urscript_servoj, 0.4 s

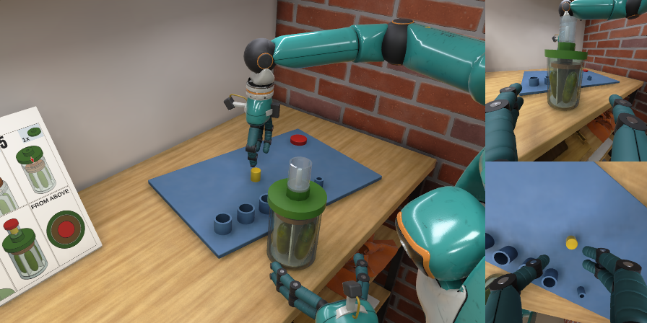R joints 67 72 -60 88 88 -86 121, 489 -371 96, -1 0 -100, -1 -100 0, 50, tips 0 -34 145, 12 33 146, -12 33 147. L joints 3 30 -49 125 27 -11 80, 292 -66 81, 51 -86 -3, -86 -51 1, 126, tips 0 75 145, 12 -74 147, -12 -74 146. Torso joints 487. Base. Camera 265 471 609, 25 -81 -53, -95 -31 2
servoj([1.1716, 1.2481, -1.0519, 1.5304, 1.5355, -1.4985, 2.1059]) # right
rq_move(155) # right
set_thumb([0.000, -0.034, 0.145]) # right
set_index([0.012, 0.033, 0.146]) # right
set_middle([-0.012, 0.033, 0.147]) # right
servoj([0.0588, 0.5194, -0.8586, 2.1828, 0.4733, -0.1918, 1.3911]) # left
rq_move(0) # left
set_thumb([0.000, 0.075, 0.145]) # left
set_index([0.012, -0.074, 0.147]) # left
set_middle([-0.012, -0.074, 0.146]) # left
set_torso([0.487])
set_base([0.000, 0.000, 0.0000])

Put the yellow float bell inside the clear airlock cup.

servoj([1.1430, 1.2357, -1.0583, 1.5202, 1.5150, -1.4596, 2.1015]) # right
set_thumb([0.000, -0.034, 0.146]) # right
set_index([0.012, 0.032, 0.146]) # right
set_middle([-0.012, 0.033, 0.146]) # right
servoj([0.0593, 0.5198, -0.8587, 2.1826, 0.4735, -0.1908, 1.3911]) # left
set_middle([-0.012, -0.073, 0.146]) # left
